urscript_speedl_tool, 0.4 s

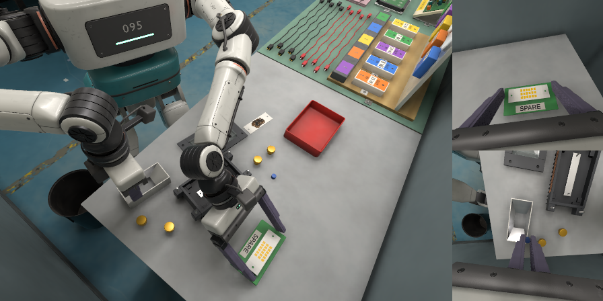R -170 541 234, 0 100 0, 66 0 -75, 12. L 126 578 122, 55 73 -41, -61 0 -80, 114. Base. Camera 613, 6 84 55, 100 -7 0

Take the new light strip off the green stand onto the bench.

speedl(in_tool([0.000, 0.000, 0.000, 0.00, 0.00, 0.00]), a=5) # right
rq_move(255) # right
speedl(in_tool([-0.006, 0.000, 0.008, 0.00, 0.00, 0.00]), a=5) # left
rq_move(67) # left
set_base([0.000, 0.000, 0.000])
